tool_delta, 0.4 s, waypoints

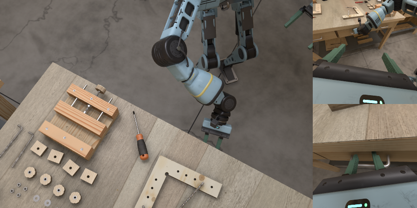R 201 1264 294, -25 55 -80, -96 -1 29, 40. L 509 989 655, -71 48 -51, -53 11 84, 110. Camera 1340, -1 93 37, 100 1 0

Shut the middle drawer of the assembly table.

R505503508500500500501 L500500500
